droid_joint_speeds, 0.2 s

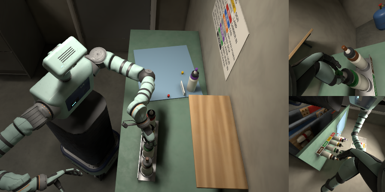R joints -31 78 53 122 146 -59 -95, 406 -378 247, 84 9 -53, -10 99 0, 81, tips 13 -10 103, 18 89 104, 3 90 105. L joints 92 30 -50 88 88 -108 87, 576 -25 219, 0 1 -100, -96 29 0, 22, tips 12 -22 105, 20 -56 105, 5 -56 105. Torso joints 204. Base. Camera 792 -420 1306, -29 47 -83, 85 53 0

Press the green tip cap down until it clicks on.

[0.00, 0.00, 0.00, 0.00, 0.00, 0.00, 0.00, 0.00, 0.000, 0.000, 0.000, 0.000, 0.000, 0.000, 0.000, 0.000, 0.000, 0.01, 0.00, 0.00, -0.02, 0.01, 0.00, -0.01, 0.72, 0.000, 0.000, 0.000, 0.000, 0.000, 0.000, 0.000, 0.000, 0.000, 0.000, 0.000, 0.000, 0.00]
